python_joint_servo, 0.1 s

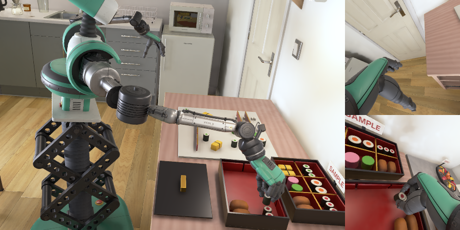R joints 83 80 -84 61 66 -53 45, 493 -717 66, 1 0 -100, 58 -82 1, 9, tips 15 31 124, 15 65 125, 6 44 69, -10 41 62, -21 40 55. L joints 65 96 -42 132 75 -76 50, 423 339 211, 0 0 -100, -98 -18 0, 96, tips 15 12 123, 21 -106 124, 4 -106 125, -13 -107 122, -28 -104 102. Torso joints 250. Base. Camera -73 -1354 689, 32 85 -43, 95 -32 7
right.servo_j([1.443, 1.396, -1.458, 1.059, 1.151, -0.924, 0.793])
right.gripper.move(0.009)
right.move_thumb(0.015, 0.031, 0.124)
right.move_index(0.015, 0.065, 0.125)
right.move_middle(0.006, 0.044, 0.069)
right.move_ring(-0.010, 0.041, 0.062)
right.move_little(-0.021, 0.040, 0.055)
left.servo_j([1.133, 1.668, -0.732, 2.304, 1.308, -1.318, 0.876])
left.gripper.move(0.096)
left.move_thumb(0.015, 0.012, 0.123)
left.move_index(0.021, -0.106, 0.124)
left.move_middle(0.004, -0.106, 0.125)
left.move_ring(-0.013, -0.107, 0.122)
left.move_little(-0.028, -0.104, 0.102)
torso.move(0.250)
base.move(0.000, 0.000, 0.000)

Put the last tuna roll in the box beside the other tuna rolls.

right.servo_j([1.394, 1.379, -1.472, 1.039, 1.156, -0.868, 0.819])
right.gripper.move(0.000)
right.move_thumb(0.014, 0.034, 0.123)
right.move_index(0.016, 0.061, 0.124)
right.move_ring(-0.010, 0.042, 0.061)
left.servo_j([1.133, 1.670, -0.733, 2.305, 1.309, -1.316, 0.876])
